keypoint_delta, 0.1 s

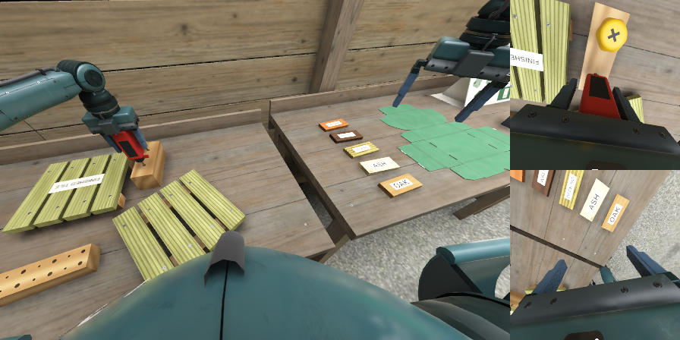R 392 187 364, -1 100 1, 84 1 -54, 110. L -395 348 424, -1 100 3, 96 0 27, 64. Base. Camera 503, 0 73 68, 100 0 0

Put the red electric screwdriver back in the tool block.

R500500500 L500488500 B500500500
